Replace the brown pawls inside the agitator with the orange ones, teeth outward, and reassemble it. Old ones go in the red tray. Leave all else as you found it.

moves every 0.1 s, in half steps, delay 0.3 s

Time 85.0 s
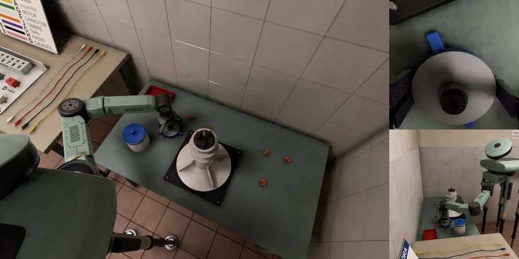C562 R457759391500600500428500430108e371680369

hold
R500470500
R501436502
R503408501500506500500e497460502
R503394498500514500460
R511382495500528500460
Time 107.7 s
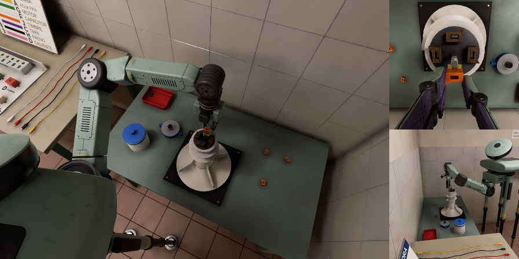C562 R505675349500600500410500544023e418629370

R500508500
R500508500
R500510500
R500510500
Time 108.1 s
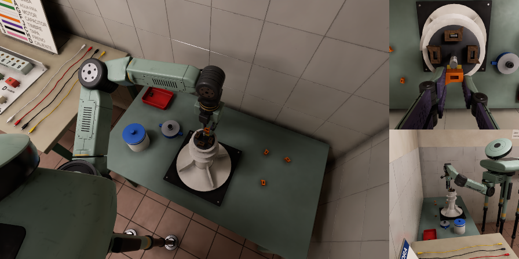C562 R505677349500600500411500545023e418630370

R500510500
R500510500
R500508500
hold
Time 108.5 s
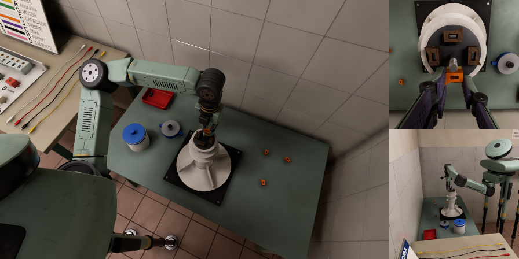C562 R505679349500600500411499545023e418631370

R500502500
hold
hold
R500500500500500500510
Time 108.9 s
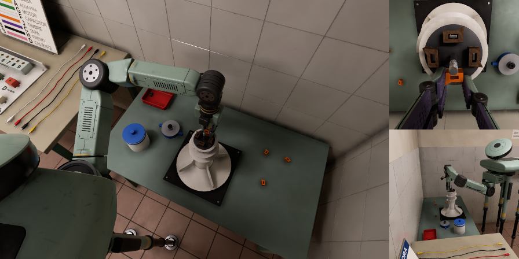C562 R505680349500600500411500545023e418631371

hold
hold
hold
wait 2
R500478500500508500500
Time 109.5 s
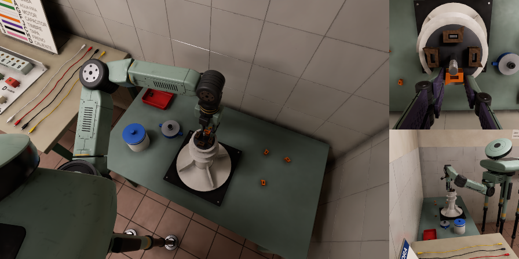C562 R505680349500600500411500545033e418632371

R501454497500524500500
R505450489500556500503
R508460483500584500500
R511474473500598500500
